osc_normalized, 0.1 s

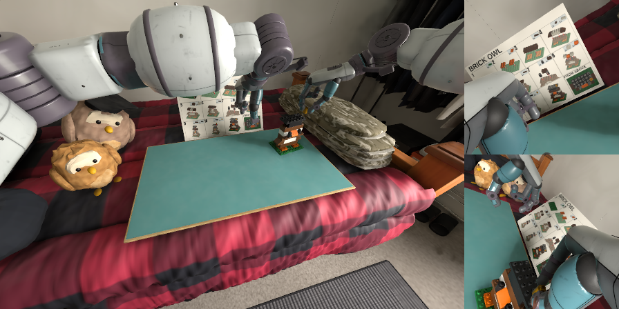R 774 -391 211, 8 15 -98, 51 84 18, 1, tips 22 44 153, 24 75 154, 9 56 78. L 748 -145 207, 1 0 -100, -98 -22 -1, 38, tips 22 -18 143, 22 -98 145, 9 -54 93. Camera 263 -13 481, 73 -12 -68, -16 -99 0

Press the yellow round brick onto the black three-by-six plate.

[0.009, -0.004, -0.016, 0.000, 0.000, 0.000, 1.00, 0.000, 0.000, 0.000, 0.000, 0.000, 0.000, 0.000, 0.000, 0.000, 0.000, -0.001, 0.000, 0.000, 0.000, 0.000, 0.37, 0.000, 0.000, 0.000, 0.000, 0.000, 0.000, 0.000, 0.000, 0.000]
